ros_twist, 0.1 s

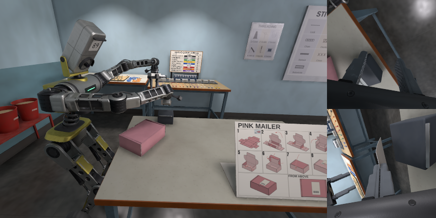R 556 183 193, -5 82 -58, 3 -57 -82, 0. L 431 406 227, 0 -14 -99, 64 76 -11, 50. Base. Camera 611 -811 541, -7 92 -39, 100 9 4

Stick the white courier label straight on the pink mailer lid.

right_twist: {linear: {x: 0.000, y: 0.000, z: 0.000}, angular: {x: 0.00, y: 0.00, z: 0.00}}
right_gripper: {position: 0.000}
left_twist: {linear: {x: 0.000, y: 0.000, z: 0.000}, angular: {x: 0.00, y: 0.00, z: 0.00}}
left_gripper: {position: 0.050}
cmd_vel: {linear: {x: 0.000, y: 0.000}, angular: {z: 0.00}}
